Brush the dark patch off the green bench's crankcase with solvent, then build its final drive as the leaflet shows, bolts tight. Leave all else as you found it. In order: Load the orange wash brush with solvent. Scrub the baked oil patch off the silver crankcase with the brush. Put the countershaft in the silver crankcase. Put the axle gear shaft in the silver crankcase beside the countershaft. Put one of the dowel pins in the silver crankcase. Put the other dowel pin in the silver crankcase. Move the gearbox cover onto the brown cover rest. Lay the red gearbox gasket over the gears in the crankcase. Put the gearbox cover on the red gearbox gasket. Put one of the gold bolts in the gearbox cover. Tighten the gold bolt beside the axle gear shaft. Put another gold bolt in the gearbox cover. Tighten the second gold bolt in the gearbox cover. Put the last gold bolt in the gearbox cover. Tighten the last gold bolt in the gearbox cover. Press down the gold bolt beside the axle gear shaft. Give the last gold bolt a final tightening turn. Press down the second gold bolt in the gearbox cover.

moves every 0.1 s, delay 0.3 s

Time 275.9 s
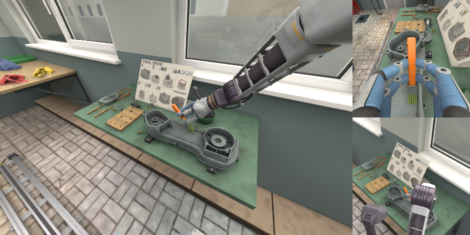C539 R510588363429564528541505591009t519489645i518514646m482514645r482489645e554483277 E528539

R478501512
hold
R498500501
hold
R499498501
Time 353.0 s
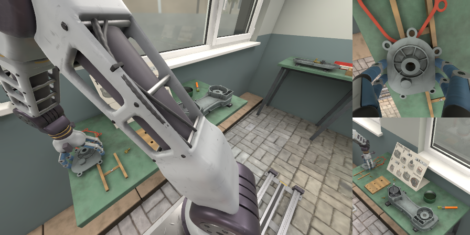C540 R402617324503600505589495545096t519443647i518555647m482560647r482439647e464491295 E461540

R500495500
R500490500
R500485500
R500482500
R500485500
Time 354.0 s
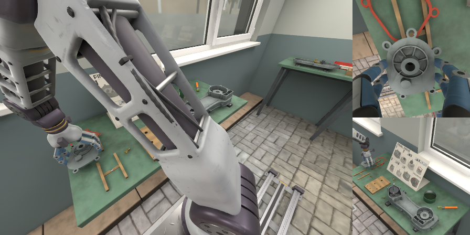C540 R402610323503600505589495546094t519444647i518554647m482559647r482439647e468488294 E461540

R504491498
R510483495499500500500
R521487490499499501500
R532499485498499501500
R538504481
R539505481498500501500
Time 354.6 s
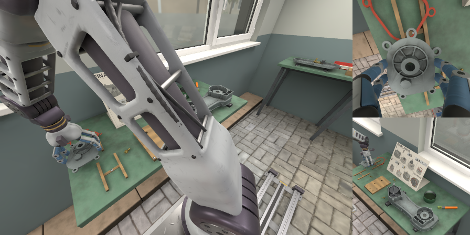C540 R404606322503600504589495546094t519444647i518554647m482559647r482439647e471486293 E461540

R539505481498500501500
R537505482498499501500
R531506485
R523508489499500500500
R512510494
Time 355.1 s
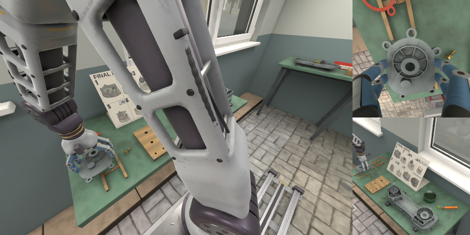C540 R423608313501600501589499546094t519444647i518554647m482559647r482439647e484478288 E461540

R504510498499500500500
R501508500
R500504500
R500501500
hold
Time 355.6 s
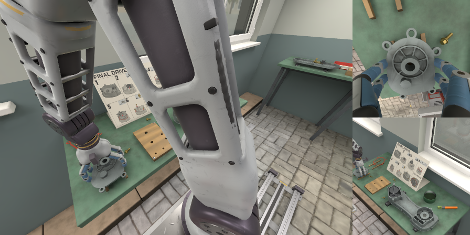C540 R433613308500600500588500547094t519444647i518554647m482559647r482439647e488477286 E461540

R500499500
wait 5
R500502500
R500505500
R500505500
R500503500
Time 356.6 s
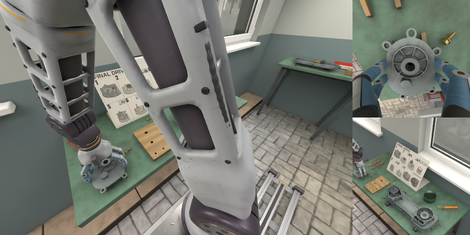C540 R433614308500600499588500547094t519444647i518554647m482559647r482439647e486477287 E461540

R500503500
R500502500
hold
hold
R501501500t500507501i500489501m500490502r500512502
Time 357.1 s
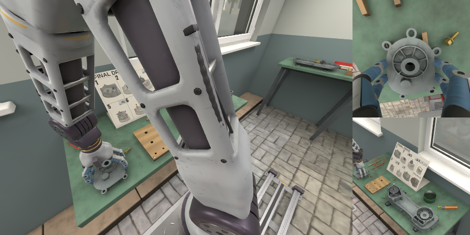C540 R433617308500600499588500547094t519444647i518554647m482559647r482439647e484478288 E461540

Rt500501500i500500501m500500501r500500501
Rt500499500i500501500m500501500r500499500
hold
Rt500499500i500501500m500501500r500499500
R500500499m500501500
Rt500495500i500505500m500505500r500496500
R500500500t500491500i500510500m500507500r500494500
Rt500493500r500495500
Rm500502500r500498500
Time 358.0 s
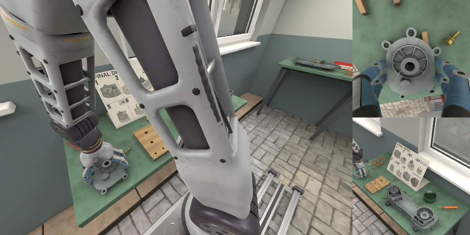C540 R433617308500600499588500547100t519441647i518557647m482562648r482436647e484478288 E461540

Rm500499500r500501500
Rm500498499r500503500
Rm500499499
hold
R500499500
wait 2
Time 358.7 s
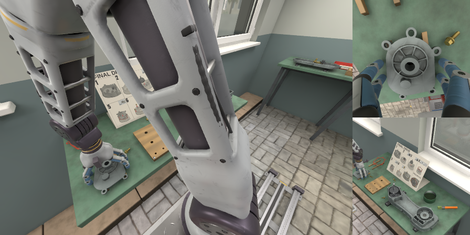C540 R433617308500600499588500547117t519433647i518566647m482566647r482433647e484478288 E461540

hold
R500491500
R500483500
R500479500
R500481500
R500488500
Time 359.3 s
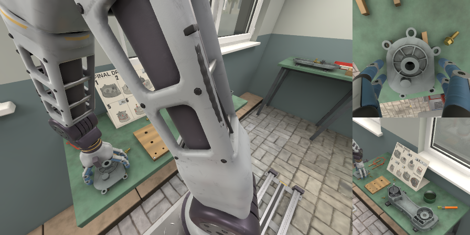C540 R434615308500600499588500547117t519433647i518566647m482566647r482433647e487477287 E461540

R500496500
hold
hold
hold
Rt500499500i500501500m500501500r500499500
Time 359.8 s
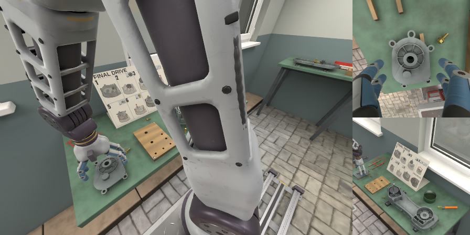C540 R433608308500600499588500547117t519433647i518566647m482567647r482433647e491475285 E461540

Rt500496500i500504500m500504500r500497500
Rt500494500i500506500m500506500r500494500
Rt500494500i500506500m500506500r500494500
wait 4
Rt500502500i500498500m500498500r500502500
Rt500505500i500495500m500494500r500506500
Rt500508500i500492500m500491500r500508500
Rt500510500i500490500m500490500r500510500
Rt500510500i500490500m500490500r500510500
Rt500508500i500489500m500490500r500510500
Rt500506500i500490500m500489500r500510500
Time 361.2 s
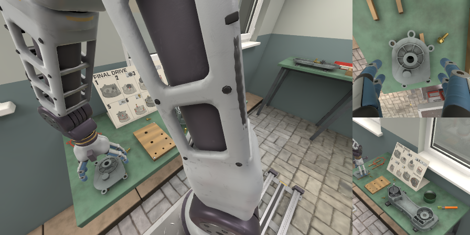C540 R433608308500600499588500547119t519433647i518567647m482566647r482433647e491475285 E461540

Rt500505500i500489500m500489500r500510500
Rt500506500i500489500m500488500r500510500
Rt500507499i500489497m500488495r500510498
Rt500508500i500489493m500488491r500510494
Rt500508500i500489489m500489487r500511490
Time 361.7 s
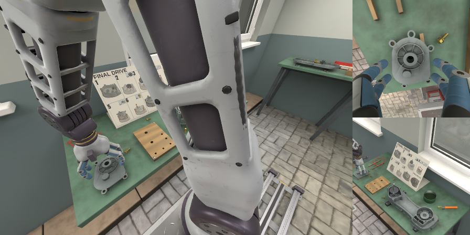C540 R433608308500600499588500547091t519445647i518551647m482551647r482448647e491475285 E461540

Rt500508496i500490486m500490488r500510487
Rt500509493i500490490m500490492r500510489
Rt500509489i500490494m500490496r500510493
Rt500509488i500490498m500490499r500510497
Rt500509491i500490500m500490500r500510499
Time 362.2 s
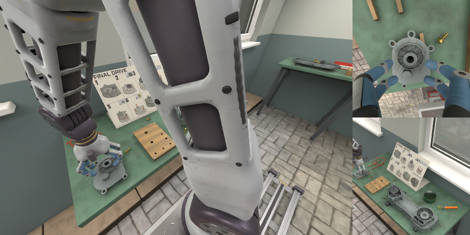C540 R433608308500600499588500547063t518456646i518534636m482533634r482464638e491475285 E461540

Rt500509495i500493500m500495500r500510500
Rt500507498i500495500m500495500r500505500
Rt500506499i500496500m500496500r500505500
Rt500505500i500497500m500497500
Rt500507500
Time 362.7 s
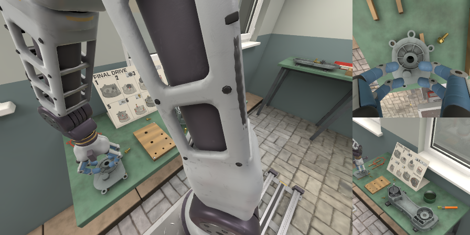C540 R433608308500600499588500547032t518472631i518520631m482519631r482480631e491475285 E461540

Rt500506500
Rt500505500r500501500
Rt500501499i500497499m500498499r500503499
Rt500503498i500493497m500494497r500507497
Rt500500499i500499500m500499500r500501500
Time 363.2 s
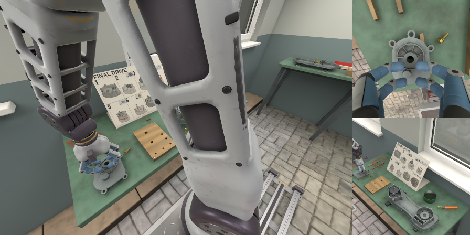C540 R433608308500600499588500547020t518480631i518516631m482516631r482483631e491475285 E461540

Rt500502501i500502501m500502501r500498501
hold
Rt500501501
hold
hold
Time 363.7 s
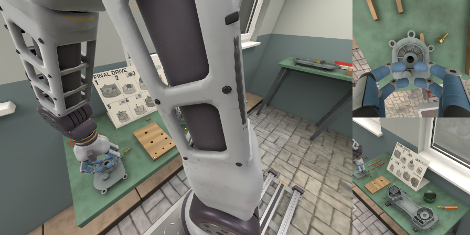C540 R433608308500600499588500547015t518483630i518514630m482514630r482486630e491475285 E461540

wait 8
R497500503500499500500
R485501518500492499500
R472502534500485498500
R466503542499481498500
R465502543499481498500
R465502543500481498500
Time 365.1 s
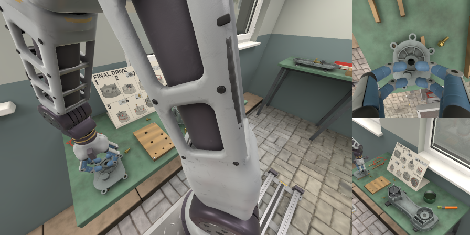C540 R431608311500600499586500551016t518484631i518516631m482516631r482484631e489476287 E461540

R465502543500481498500
R465502543500481498500
R465502543500481499500
R465502542500481499500
R466503541500482498500
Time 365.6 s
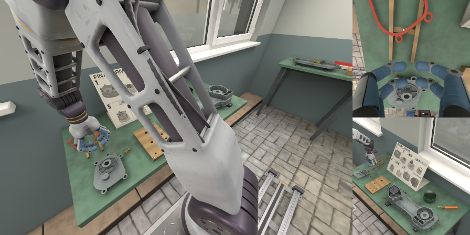C540 R410609336505600498560498580016t518484631i518516631m482516631r482484631e470490303 E461540

R471505536500484498500
R477506528500487499500
R486509517500493500500
R494511507500497500500
R499509502
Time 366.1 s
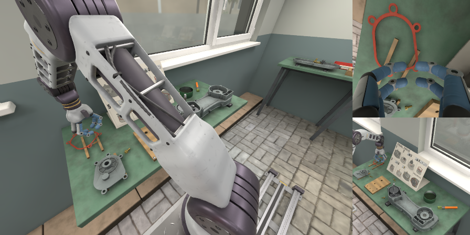C540 R393611357509600500531498595016t518484631i518516631m482516631r482484631e457506314 E461540

R500506500
R500503499
hold
hold
hold
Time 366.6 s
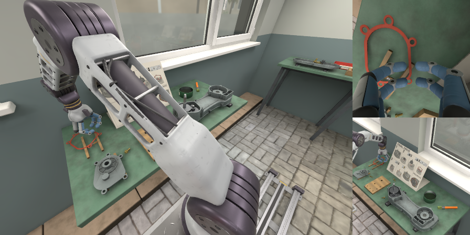C540 R390615361509600500526498597016t518484631i518516631m482516631r482484631e455509316 E461540

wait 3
R500507500
R501513499
R501512499
R500507499
R500505500
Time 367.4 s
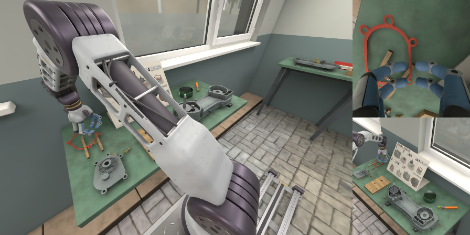C540 R390616360509600500526498597016t518484631i518516631m482516631r482484631e454509316 E461540

R500503500
R500501500
hold
hold
Rt500504500i500497500m500497500r500503500
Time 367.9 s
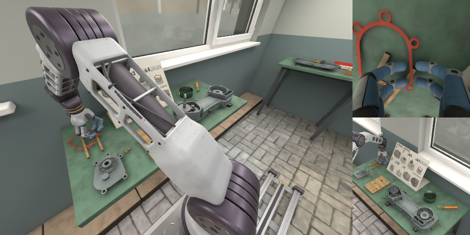C540 R391620360509600500526498597016t518484631i518516631m482516631r482484631e453511317 E461540

Rt500506500i500495500m500495500r500505500
Ri500495500m500495500
Rt500504500i500495500m500495500r500505500
R500500500500500499500t500503500i500495500m500495500r500505500
Rt500503500i500495500m500495500r500505500
Rt500501500i500498500m500495500r500505500
R500501500t500500498i500497498m500498498r500502498
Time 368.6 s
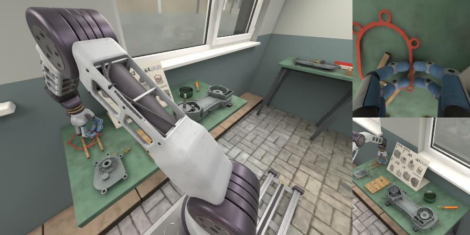C540 R391621360509600500526498597005t518490631i518511631m482511631r482489631e453511317 E461540

Rt500501498m500497497r500503497
hold
Rt500501500
hold
hold
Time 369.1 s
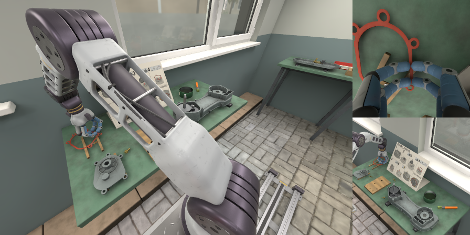C540 R390620360510599500526497597001t518491630i518508630m482509630r482492631e453511317 E461540

R500497500
R500492500
R500486500
R500483500
R500486500
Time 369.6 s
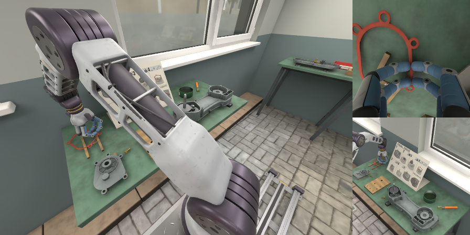C540 R391620360510599500526497597001t518491630i518508630m482509630r482492630e453511317 E461540

R500492500
R500497500
hold
hold
hold
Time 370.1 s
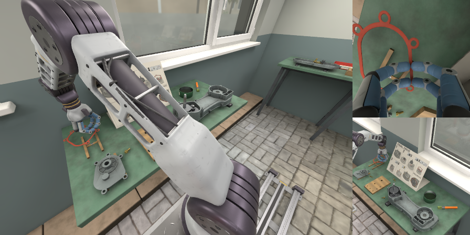C540 R391613360510599500526497597001t518491630i518508630m482509630r482492630e455508315 E461540

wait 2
R504486501
R509472503500499501500
R517465506499497501500
R524467508499496500500
R528467509499496501500
R530467509499496501500m500498499
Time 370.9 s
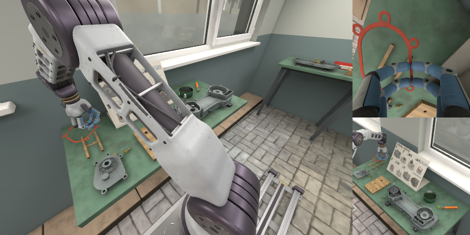C540 R394604361509600500524498597001t518491630i518508630m482509630r482492630e460503314 E461540

R529467510500496500500
R528467510500496500500
R529469509499496500500
R530470510499496500500
R532474510499496500500
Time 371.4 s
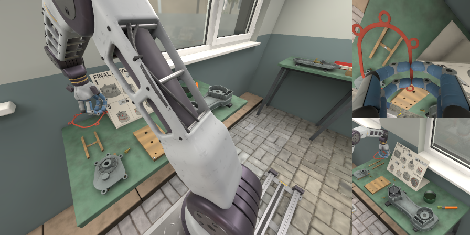C540 R408588366508600500517499598001t518491630i518508630m482509630r482492630e471493312 E461540

R533479511500496501500
R535484512500496501500
R538489512499495500500
R540493513499495500500
R541497514500496500500
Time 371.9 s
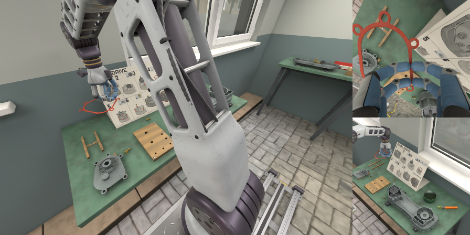C540 R427573372506600499509500600001t518491630i518508630m482509630r482492630e487483309 E461540

R542499514500496500500
R542500513500496501500
R543500513499496501500
R542500514500496500500
R542500514500496500500
